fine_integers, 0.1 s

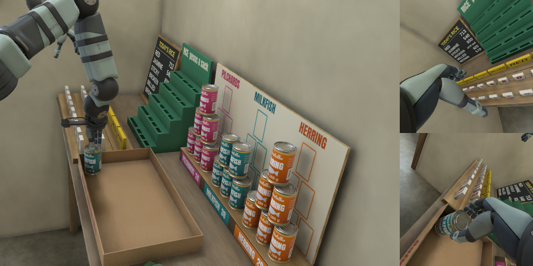R 405 -127 97, 0 -1 -100, 61 79 -1, 56, tips 13 6 104, 18 75 106, 3 73 106, -11 74 102. L 539 178 307, 0 0 -100, -100 0 0, 81, tips 13 10 103, 18 -89 104, 3 -89 105, -11 -90 102. Base. Camera -260 -990 669, 75 52 -42, 61 -79 11
40456,-12676,9664,10060,29718,-127,5555,1300,604,10449,1799,7524,10586,313,7315,10553,-1058,7358,10230,53853,17766,30689,22200,-22200,-13,8060,1263,1028,10332,1775,-8898,10428,337,-8947,10526,-1056,-9014,10208,0,0,0

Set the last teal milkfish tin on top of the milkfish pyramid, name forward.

40513,-12686,8073,10065,29697,-130,4810,1299,1056,10449,1799,7333,10586,313,6810,10553,-1058,6859,10230,53859,17750,30688,22202,-22201,-21,8060,1261,1028,10332,1776,-8898,10428,337,-8947,10526,-1057,-9014,10208,8,9,1
